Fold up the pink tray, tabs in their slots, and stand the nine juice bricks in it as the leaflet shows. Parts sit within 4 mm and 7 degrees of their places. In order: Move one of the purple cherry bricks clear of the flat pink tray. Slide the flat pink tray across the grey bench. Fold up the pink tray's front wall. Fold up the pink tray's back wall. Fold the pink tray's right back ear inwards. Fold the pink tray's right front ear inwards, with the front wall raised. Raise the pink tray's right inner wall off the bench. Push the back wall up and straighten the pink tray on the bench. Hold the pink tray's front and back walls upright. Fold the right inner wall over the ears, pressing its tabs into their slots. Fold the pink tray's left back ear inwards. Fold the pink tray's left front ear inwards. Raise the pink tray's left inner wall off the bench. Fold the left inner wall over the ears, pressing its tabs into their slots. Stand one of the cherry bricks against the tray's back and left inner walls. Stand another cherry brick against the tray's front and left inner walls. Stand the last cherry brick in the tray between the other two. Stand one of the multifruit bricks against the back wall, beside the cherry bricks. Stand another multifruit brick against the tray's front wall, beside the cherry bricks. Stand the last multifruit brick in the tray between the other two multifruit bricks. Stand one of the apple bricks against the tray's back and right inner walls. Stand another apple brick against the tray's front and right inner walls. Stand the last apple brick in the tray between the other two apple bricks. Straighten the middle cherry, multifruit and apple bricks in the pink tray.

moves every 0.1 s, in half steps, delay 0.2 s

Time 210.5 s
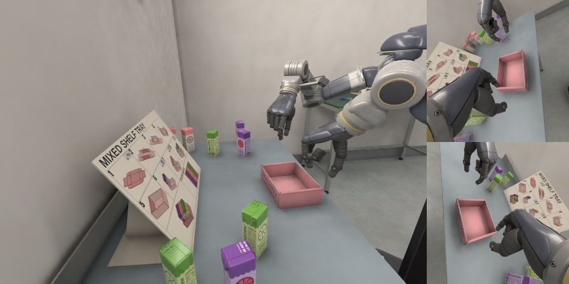C522 R557563417499600499436499423018t515524624i515570625m507543574r490540566l479539560e614546494 L562565361500600500556500417026t515482624i515425625m506456574r490460566l479461559e627551296

L502498500
hold
hold
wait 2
R504498502
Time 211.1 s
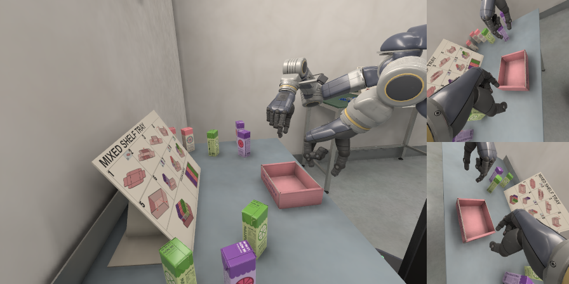C522 R557561418499600499436499423018t515524624i515570625m507543574r490540566l479539560e615546495 L563564360500600500558500419026t515482624i515425625m506456574r490460566l479461559e628551296

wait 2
R502500500
hold
Lt500501500i500498500
Lt500507501i501491502m500499510
Lt500518502i503482502m499487534
Lt500525499i505476499m499457547
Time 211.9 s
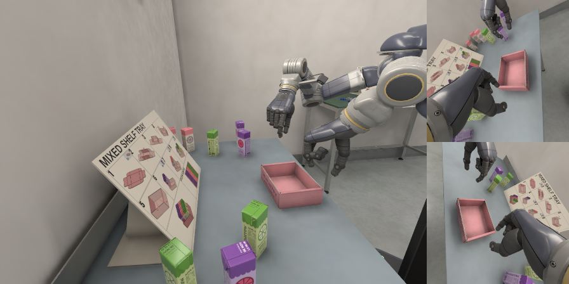C522 R557561418499600499436499423018t515524624i515570625m507543574r490540566l479539560e615546495 L563564360500600500558500419026t515482624i515425625m506456574r490460566l479461559e628551296

Lt500522497i506480497m501443537
Li506488497m501454516
Lm501475502
hold
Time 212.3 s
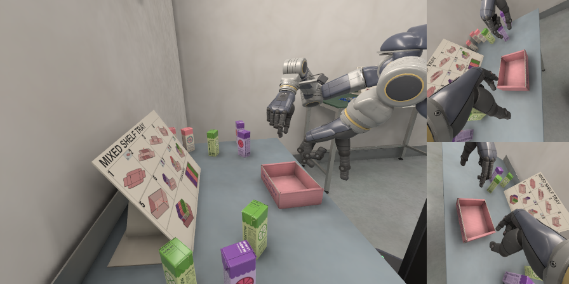C522 R557561418499600499436499423018t515524624i515570625m507543574r490540566l479539560e615546495 L563564360500600500558500419071t515503625i519403626m505430619r490460566l479461559e628551296

Li500499500
hold
Rt500496501i500504501m499500504
Rt500486502i501513502m499503520
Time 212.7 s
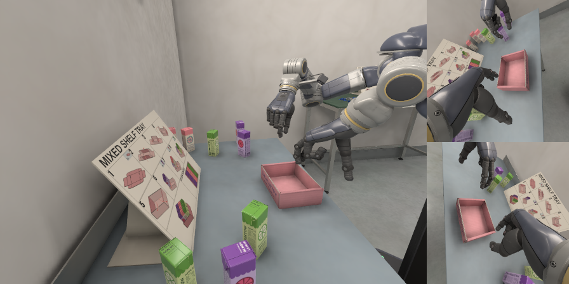C522 R557561418499600499436499423018t515524624i515570625m507543574r490540566l479539560e615546495 L563564360500600500558500419096t515512623i524394624m506394626r490460566l479461559e628551296

Rt500474501i504526501m498524542
Rt500470498i506526499m499547545
Rt500477497i506520497m501556529
Ri505510497m502537508
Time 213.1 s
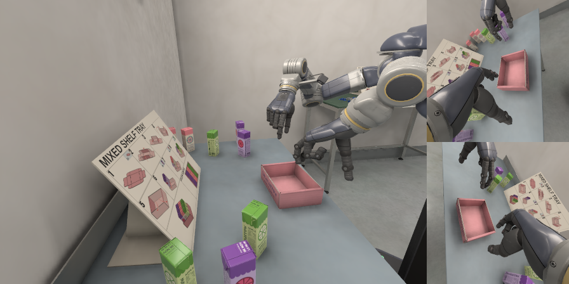C522 R557561418499600499436499423041t515511626i517585628m505547597r490540566l479539560e615546495 L563564360500600500558500419096t515512623i524394624m506394626r490460566l479461559e628551296

Rm502520500
hold
Rm500504500
hold
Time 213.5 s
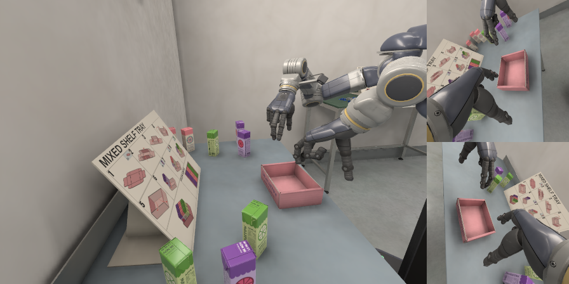C522 R557561418499600499436499423096t515489623i523603625m506600626r490540566l479539560e615546495 L563564360500600500558500419096t515512623i524394624m506394626r490460566l479461559e628551296

hold
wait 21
R494500524500502500500t500508502i500500499m500497500 L482500484500484500500t500494501i500506501m500503499
R483500552500506500500t500510502i500498500m500489500 L459500463500468500500m500505499
R475500576500512500500t500509501i500499499m500490500 L439500447500456500500m500505500
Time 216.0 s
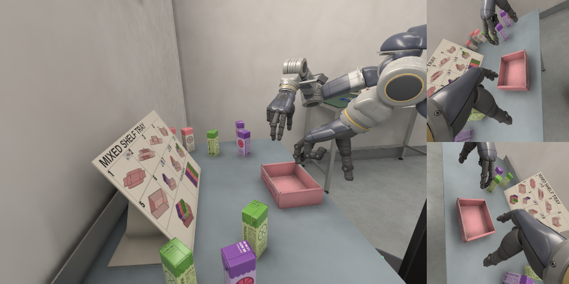C522 R557561419499600499436499423096t515488623i524601626m506606625r490540566l479539560e615546495 L562564360500600500560500420096t515512623i524394624m506394626r490460566l479461559e628551296

R471500592500514500500i500502499m500495500e526496530 L427500437500446500500e492482496
R464502605500516500500m500498500e528494532 L421502433500440500500e486478498
R462502613502516500500e526494528 L421502429498440502500m500501500e480478504
R462502617502516500500t500502500i501507498e522494524 L419500429498440502500e474476512
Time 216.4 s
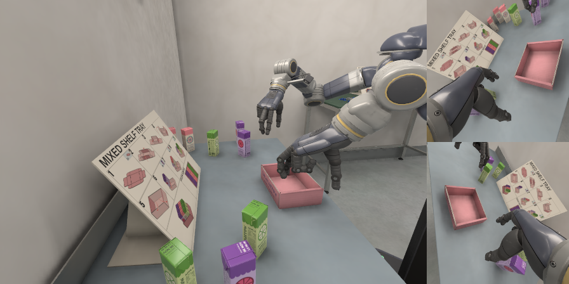C522 R551562434500600499431499428083t515498625i523595627m506596625r490540566l479539560e620546500 L550565349501600500581500442091t515506624i524400625m506399625r490460566l479461559e627549295

R460500617500518500500t500507501i500505499m500497500r500500499l500500499e518490520 L419500431498440502500e468472518
R460500615500518500500t500499500i501503498m500500499r499500500l500501500e512488516 L419502431500440502500e464470523
R460502615500518502500m500501500l501500500e506484512 L419502431500438502500e458466529
R460502615502518502500i500499499l500500501 L421502431498440502500
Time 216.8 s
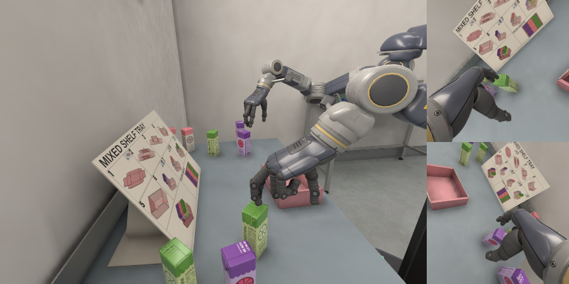C522 R541562463500600499421499439080t515502625i523599626m506594625r490540566l479539559e625545506 L529565331501600500599499490091t515506624i524400625m506400625r490460566l479461559e622544297

R464502611502516500500t500499500i500499500 L423502433498442500500
R469500596500514500500i500497500r501500500 L437500445498452500500
R475500576500512500500 L455498459498466502500
R483498552502508502500l501500500 L472498474498476502500
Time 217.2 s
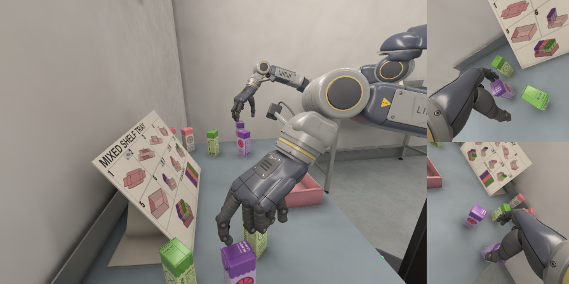C522 R532563488500600499414499450084t515498624i524598626m506596625r489540566l478539560e626541508 L511566316501600501594498534091t515506624i524400625m506400625r490460566l479461559e612535305

R492498532502504502500 L484498484500484502500
R496498520502504500500 L494498492
R498498512 L500500496
hold
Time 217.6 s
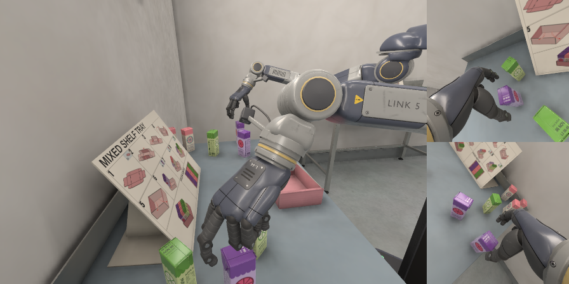C522 R528563499499600499411499454082t515499625i524595625m506596625r490540566l479539560e623537508 L505566311501600501587499549091t515506624i524400625m506400625r490460566l479461559e606529313

hold
hold
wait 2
R504498498 L506498500
hold
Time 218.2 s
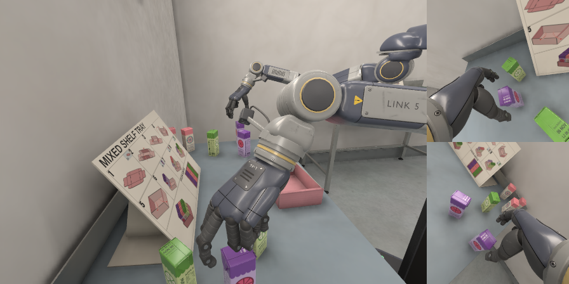C522 R528563500500600500411500455082t515499625i524595625m506596625r490540566l479539560e623537507 L505566311500600500587499549091t515506624i524400625m506400625r490460566l479461559e605529313

L504498498
hold
hold
L504504500500510500500
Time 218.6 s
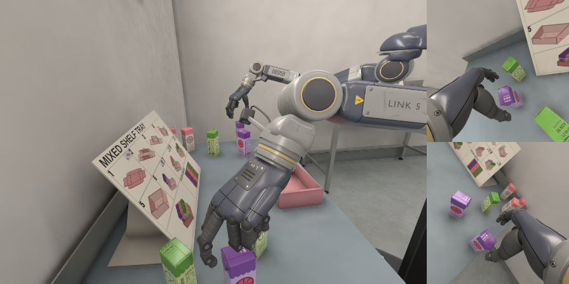C522 R528563500500600500411500455082t515499625i524595625m506596625r490540566l479539560e623537508 L505566311500600500587499549091t515506624i524400625m506400625r490460566l479461559e606529313

L504512498500518500500
L504520496500520500500
L502524498500520502500
L502526500500512502500
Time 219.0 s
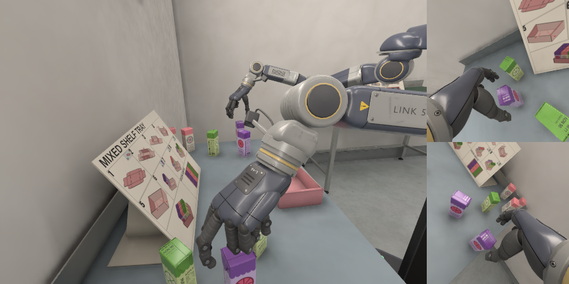C522 R528563500500600500411500455082t515499625i524595625m506596625r490540566l479539560e623537508 L505568311501600500591499541091t515506624i524400625m506400625r490460566l479461559e606531312

L504526498500504500500
L504514498
L504504500
hold
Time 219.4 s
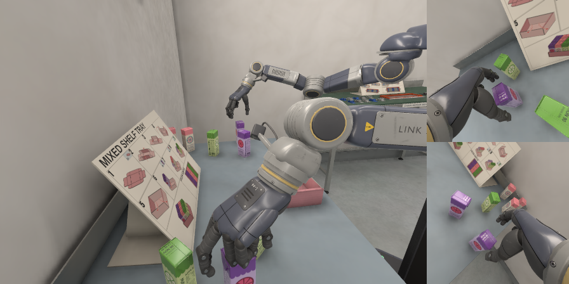C522 R528563500500600500411500455082t515499625i524595625m506596625r490540566l479539560e623537508 L505574311501600500594500533091t515506624i524400625m506400625r490460566l479461559e608534311

hold
R502498498500520502500e508500508 Lt500494500i500505500m500505500
R500498498500538502500 Lt500486500i500513500m500512500
R500498498500542500500 Lt500487500i500512500m500512500
R500498496500540500500 Lt500487500i500512500m500512500
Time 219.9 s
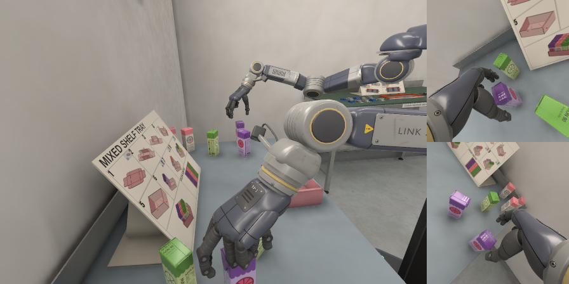C522 R528563500499600500408499461082t515499625i524595625m506596625r490540566l479539560e624537508 L505574311500600500594500533088t515505624i524401625m506401625r490460566l479461559e608535311

R500498496500530500500 Lt500487500i500512500m500512500
R502498498500518500500 Lt500487500i500512500m500512500
R502498498500508502500 Lt500489500i500512500m500512500
Lt500491500i500502500m500512500
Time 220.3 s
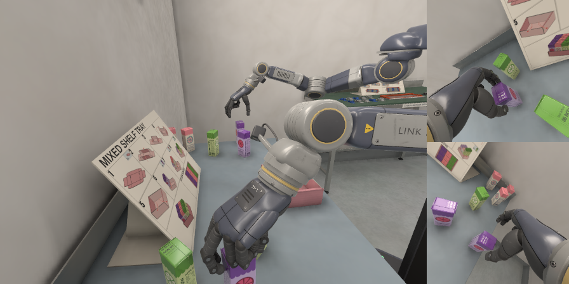C522 R527563500499600500401499486082t515499625i524595625m506596625r490540566l479539560e626538510 L505574311500600500594500533059t515490624i524416625m506415625r490460566l479461559e608535311

R504498500500500500500 Lt501499500m500500499
Lt501493499i500502500m500500499r500500498l500500499
Lt501489498i500505499m500503498r500500497l501500497
hold
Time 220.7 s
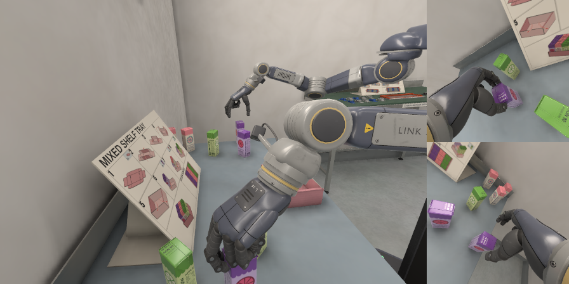C522 R527563500499600500400499492082t515499625i524595625m506596625r490540566l479539560e627539510 L505574311500600500594500533043t515483625i524424626m506425626r490460566l479461559e608535311

Lt500489498i499508499m500508498r500500497l501499497
L504494500r500500497
L506472500500502500500l500500498
L512446500500506500500t501488498r500500497l500500498
L536434503500522500500e519484464
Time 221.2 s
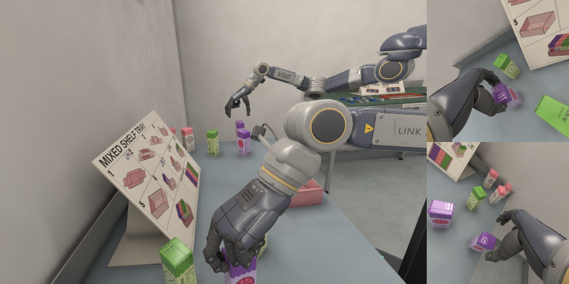C522 R527563500499600500400499492082t515499625i524595625m506596625r490540566l479539560e627539510 L505574311501600500594499533042t515482624i524424625m506424625r490460562l479460555e608535311

L564434503500540500500m500506499r500499497l500499498
R504496498 L584434503500550500500
L592434503502556500500
L594434505502560500500r500499498l500499499
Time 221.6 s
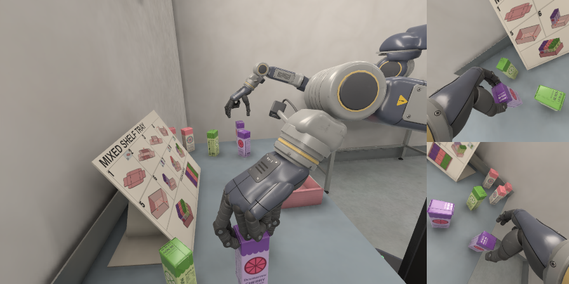C522 R527563500499600500400499492082t515499625i524595625m506596625r490540566l479539560e627539510 L512562311500600500598500517042t515482624i524425626m506424625r490460559l479460553e613533303

L592436507500560500500e537494463
L584440507500556498500e528484470
L576446505502550498500r499499499
L558458503502536498500
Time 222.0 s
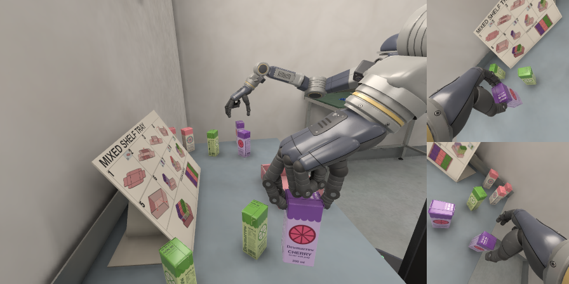C522 R527563500499600500400499492082t515499625i524595625m506596625r490540566l479539560e627539510 L530549312499600500598500479042t515482624i524425626m506424626r490459557l478459552e623535292

L538472503500524500500
L524482502500516500500
L516488502502510498500
hold
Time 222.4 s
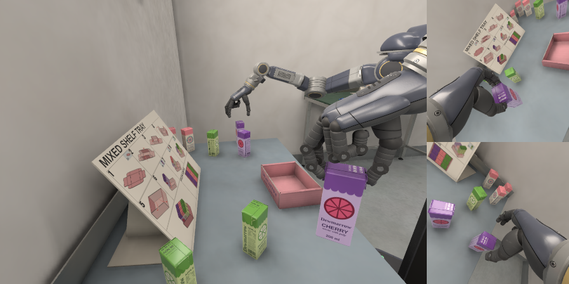C522 R527563500499600500400499492082t515499625i524595625m506596625r490540566l479539560e627539510 L545539313499600499585500448042t515482624i524425626m506424626r490458556l478458551e627533288

L504496500
L502496500500500500500
hold
hold
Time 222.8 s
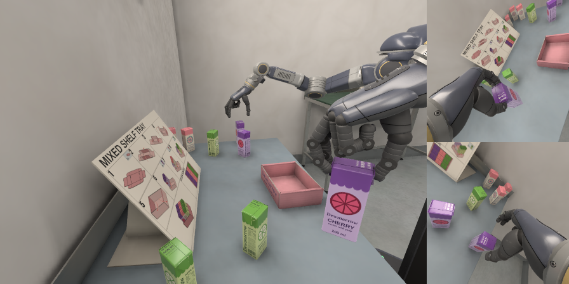C522 R527563500499600500400499492082t515499625i524595625m506596625r490540566l479539560e627539510 L546538313500600500583500444042t515482624i524425626m506424626r490458556l478458551e627532288

hold
hold
L502498502
hold
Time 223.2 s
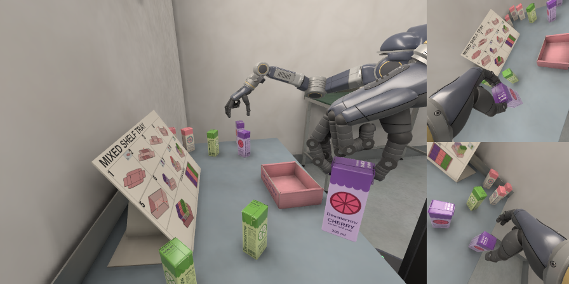C522 R527563500499600500400499492082t515499625i524595625m506596625r490540566l479539560e627539510 L546538313500600500583500444042t515482624i524425626m506424626r490458556l478458551e627532288

hold
hold
R502516500t500508500i500492500m500492500
R502532500t500511500i500488500m500488500
R504536500t500511500i500488500m500488500
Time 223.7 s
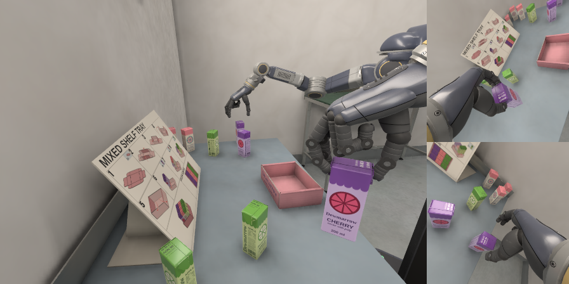C522 R527563500499600500400499492082t515499625i524595625m506596625r490540566l479539560e627539510 L546538314500600500583500444042t515482624i524425626m506424626r490458556l478458551e627532288

R504530500500502500500t500510500i500488500m500488500
R504518500t500510500i500488500m500488500
R502504500t500510500i500488500m500488500
Rt500509500i500488500m500488500
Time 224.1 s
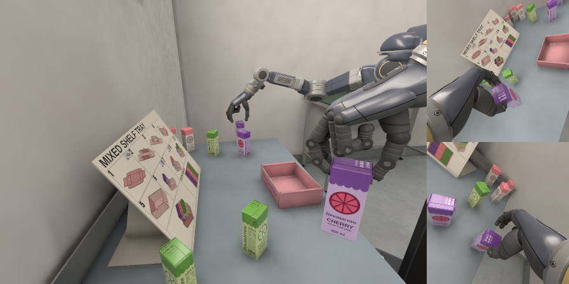C522 R527571500499600500400499493056t515511625i524581625m506582625r490540566l479539560e628543509 L546538314500600500583500444042t515482624i524425626m506424626r490458556l478458551e627532288

Rt500498500i500495500m500495500
Ri500499500m500498500
Rt501506499i500499499m500499499l500500499
Rt501512498i499496499m500496498r500500497l500500498
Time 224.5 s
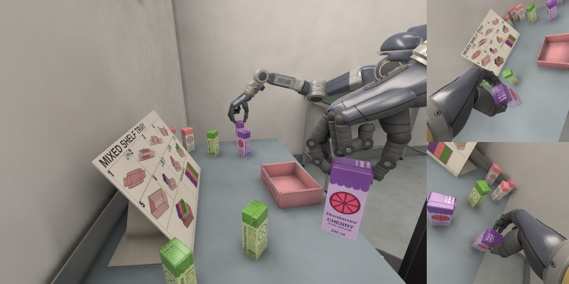C522 R527571500499600500400499493035t515519625i524569626m506569626r490540566l479539560e628543509 L546538314500600500583500444042t515482624i524425626m506424626r490458556l478458551e627532288

Rt501515498i499494499m500495498l500500497
Rt500509499i499495499m500496499r500500497l501500497
R502496500t500506499i500496499r500500497
R504478498t500505499m500499500l500500498
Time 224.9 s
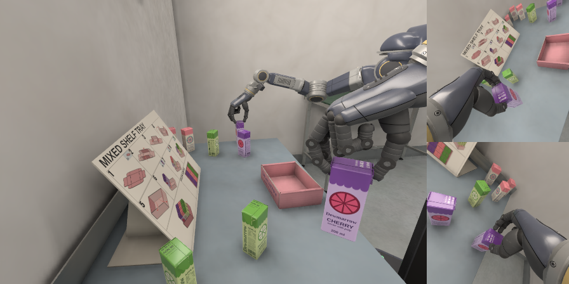C522 R527571500499600500400499493032t515520624i523567625m506567625r491540564l479539558e628543509 L546538314500600500583500444042t515482624i524425626m506424626r490458556l478458551e627532288

R508456492t501506499i500497500m500497500r499501497l500500498e494474508
R522454472t501506499i500497500m500496499l500501498
R539468451t500506499i500496500m500496499r500501498l500501498
R555476427t499497501i500503501m500502501r500500506l500500505
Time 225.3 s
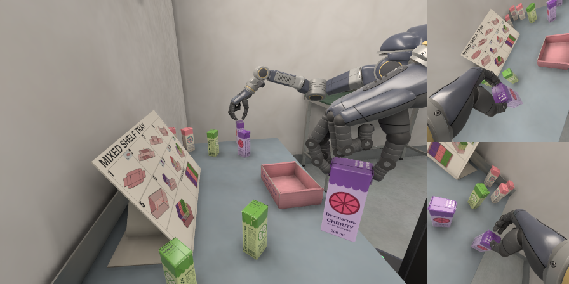C522 R528566499499600500400499493021t515528623i523563624m506564624r490540561l479539555e628540510 L546538314501600500583500444042t515482624i524425626m506424626r490458556l478458551e627532288

R563478413500498500500t499499501i500502500m500501501l500499505
R543486443t500495502i500504501m500503502l500499505e506502502
Rt500502500i500499500m500499500r500500501l500500501
R502500500t500500501i500501500m500501500r500500501l500500501
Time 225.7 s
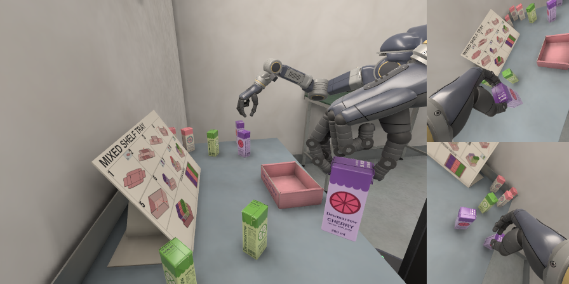C522 R538560484498600500400498492019t515529623i523563625m506563625r490540564l479539558e631542512 L546538314500600500583500444042t515482624i524425626m506424626r490458556l478458551e627532288

Rt500501500
hold
Rt500498500i500503500m500502500
R494502486500488500500t500490500i500511500m500511500
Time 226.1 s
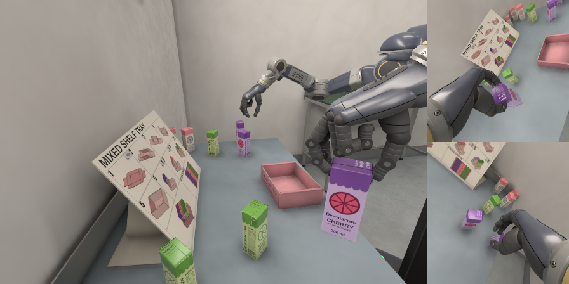C522 R540560481499600500400499492020t515529624i523563625m506564625r490540566l478539560e632542512 L546538314500600500583500444042t515482624i524425626m506424626r490458556l478458551e627532288

R481510466500472500500t500482500i500518500m500519500
R469518448500458500500t500476500i500524500m500524500
R463522437500450500500t500478500i500521500m500521500
R465518441500454500500
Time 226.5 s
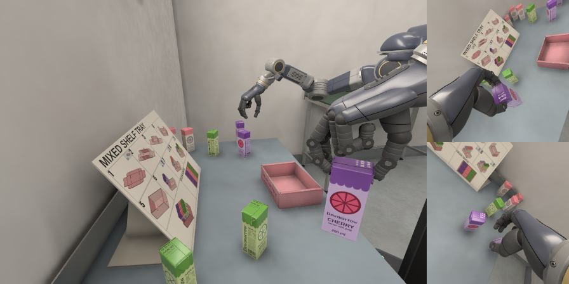C522 R538561478499600500402499482039t515520624i523574625m506574625r490540566l478539560e629542510 L546537314500600500583500444042t515482624i524425626m506424626r490458556l478458551e627532288

R473512454500462500500
R484508468500474500500
R492506478500484500500
R496504490500490502500
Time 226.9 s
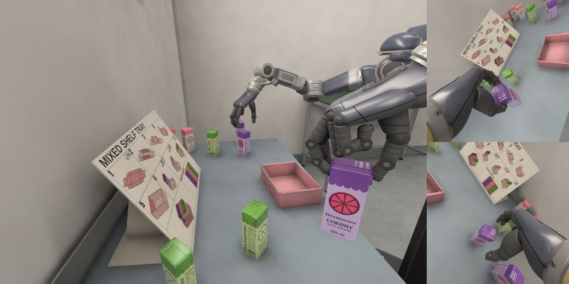C522 R530565465500600500414500450081t515499625i523595625m506595625r490540566l478539560e620541503 L546538313500600500583500444042t515482624i524425626m506424626r490458556l478458551e627532288

hold
hold
hold
hold
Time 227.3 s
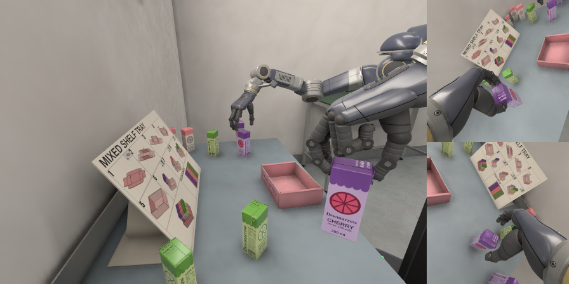C522 R528566462500600500418500442082t515498624i523595625m506595625r490540566l478539560e618541501 L546538313500600500583500444042t515482624i524425626m506424626r490458556l478458551e627532288

R504514500500506500500t500506500i500493500m500494500e502502502
R504530500500510500500t500512500i500487500m500488500
R504536502t500511500i500487500m500488500
R502530500t500511500i500487500m500488500
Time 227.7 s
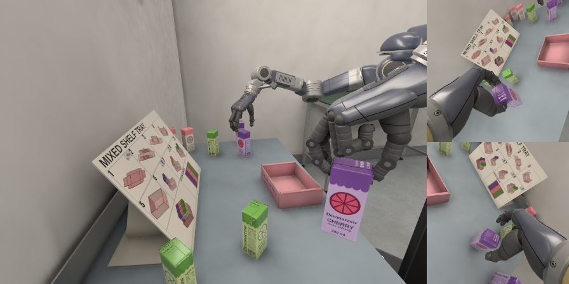C522 R528569462500600500417500445075t515501625i523591625m506592625r490540566l478539560e618541501 L546538313500600500583500444042t515482624i524425626m506424626r490458556l478458551e627532288

R502518500t500510500i500488500m500488500
Rt500510500i500488500m500488500
Rt500509500i500489500m500488500
Rt500510500i500495500m500495500
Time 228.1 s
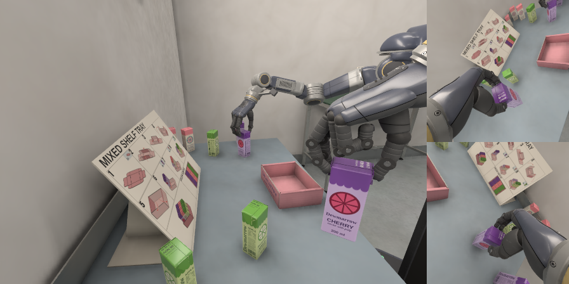C522 R528574462500600500416500446044t515515625i523574625m506575625r490540566l478539560e620545501 L546538313500600500583500444042t515482624i524425626m506424626r490458556l478458551e627532288

Rt500499500i500499500m500499500
Rt500504499i500498499m500499499r500500499l501500499
Rt501508498i499495499m500495498r500500497l501500497
Rt502512498i499494499m500495498
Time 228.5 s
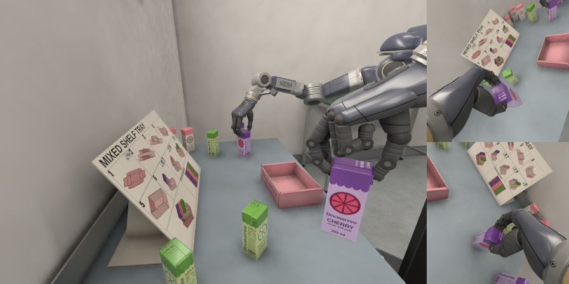C522 R528574462500600500416500446037t515518625i524569626m506570626r490540566l478539560e620545501 L546538313500600500583500444042t515482624i524425626m506424626r490458556l478458551e627532288

Rr500500497l501500497
R504494500t501512498i500492499m500493499r500500497l501501497
R504472498r500500497
R504450490500502500500i499493498r500500497l500500498
R511448464500506500500m499494498r500500497l500500498
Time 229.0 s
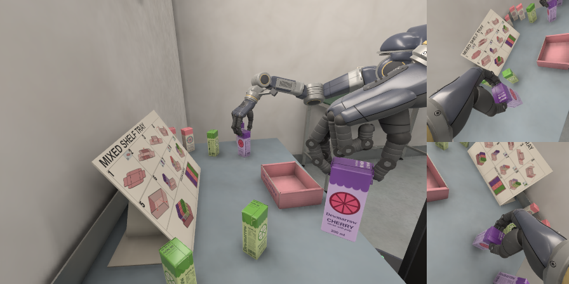C522 R528574462500600500416500446035t515520624i523569626m506569625r490540563l479539556e620545501 L546538313500600500583500444042t515482624i524425626m506424626r490458556l478458551e627532288

R517456436500510500500e484480492
R521460408500514500500r500501498l500501498e476478484
R526460390500518500500e466480469
R528458380500520500500e457474457
